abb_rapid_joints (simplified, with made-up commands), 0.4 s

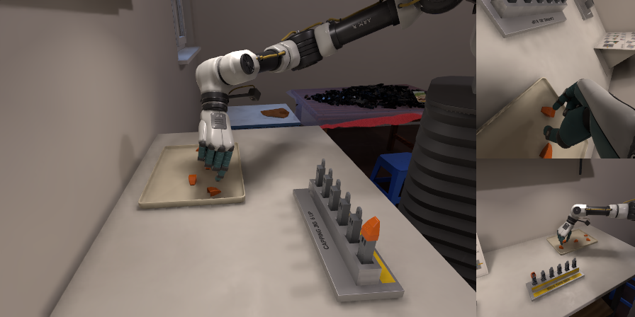R joints 3 67 90 85 -63 -60, 432 -530 53, 10 -23 -97, 62 77 -12, 19, tips 15 23 124, 15 70 125, 7 44 74, -10 41 66, -22 39 60. Torso joints 329. Base. Camera 867 -147 366, -73 -53 -44, -57 82 -4
MoveAbsJ [3.1,67.0,90.3,84.9,-63.1,-60.2], v10, fine, tool0;
g_MoveTo 18.9;
Set_thumb [14.8,22.9,124.3];
Set_index [15.0,70.0,125.3];
Set_middle [6.6,43.5,73.9];
Set_ring [-9.8,40.5,66.3];
Set_little [-21.5,39.1,59.5];
Set_torso [328.6];
Set_base [0.0,0.0,0.0];

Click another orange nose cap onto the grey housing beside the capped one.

MoveAbsJ [2.6,67.4,86.8,96.8,-56.2,-83.0], v150, fine, tool0;
g_MoveTo 18.4;
Set_thumb [14.7,23.0,124.3];
Set_index [14.9,69.2,125.3];
Set_middle [6.5,43.3,73.8];
Set_ring [-9.8,40.5,66.0];
Set_little [-21.4,39.1,59.6];
